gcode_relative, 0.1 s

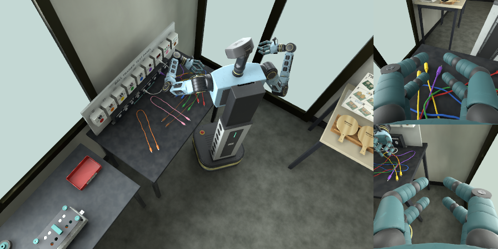R 385 -349 255, 58 69 -42, 77 -64 0, 22, tips 19 -19 131, 19 19 131, -19 19 131, -19 -19 131. L 387 111 127, -45 -83 -33, -88 48 0, 22, tips 19 19 131, 19 -19 131, -19 -19 131, -19 19 131. Base. Camera -833 588 1731, 43 -14 -89, -25 -97 3

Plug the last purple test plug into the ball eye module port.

T1 G91 G1 X0.0 Y0.0 Z0.0 A0.0 B0.0 C0.0 S22.1
T2 G91 G1 X-1.5 Y-6.0 Z-9.1 A-0.1 B0.6 C-3.5 S21.7
